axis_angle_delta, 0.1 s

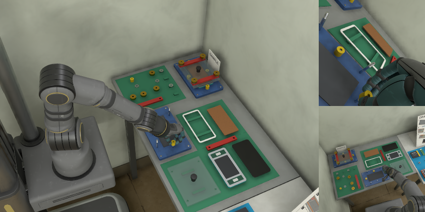R 407 -45 848, -1 0 -100, 100 7 -1, 8, tips 13 30 105, 18 50 106, 4 51 106. Base. Camera 89 -765 1923, 23 62 -75, 94 -35 0

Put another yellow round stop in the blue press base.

position: 0.0 0.0 -0.5; gripper: 0.0; thumb: 0.2 1.0 -0.3; index: -0.1 -0.6 -0.2; middle: 0.0 -0.4 -0.2
